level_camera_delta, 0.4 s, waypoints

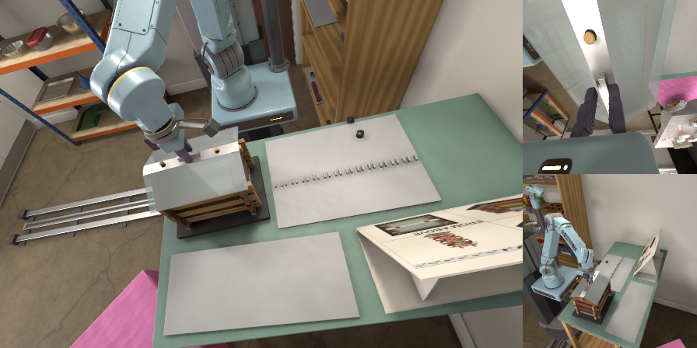R -247 411 300, 0 100 0, 17 0 -98, 18. Base. Camera 650, -16 86 49, 98 19 0

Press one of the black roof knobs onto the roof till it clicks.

R532473508 B500500500
